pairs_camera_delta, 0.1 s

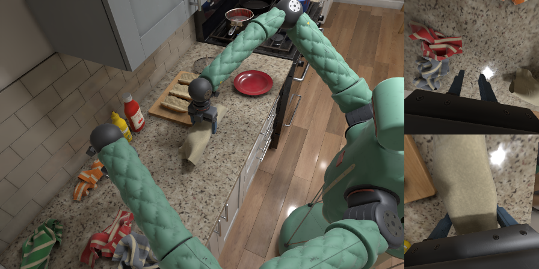R 9 -31 1119, 8 64 76, 88 31 -36, 85. L -239 146 863, 8 64 77, 47 -70 54, 33. Base. Camera 1366, -8 -64 -76

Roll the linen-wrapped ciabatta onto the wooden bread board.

R: position x=+17 y=-13 z=+9 rotation rx=+0.1 ry=+0.1 rz=-0.1 grip=-1 | L: position x=+0 y=+0 z=+0 | base forward=+0 left=+0 turn_left=+0.0
